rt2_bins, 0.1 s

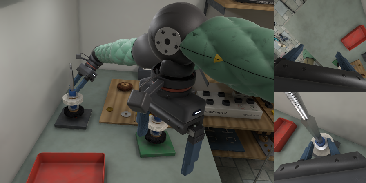R 649 -914 192, 71 0 -71, 0 -100 0, 46. L 826 -125 475, 0 0 -100, 0 -100 0, 110. Base. Camera 1090 112 777, -56 -68 -48, -79 61 6

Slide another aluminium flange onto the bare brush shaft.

0 114 129 137 128 128 127 148 128 128 128 128 128 128 0 128 128 128
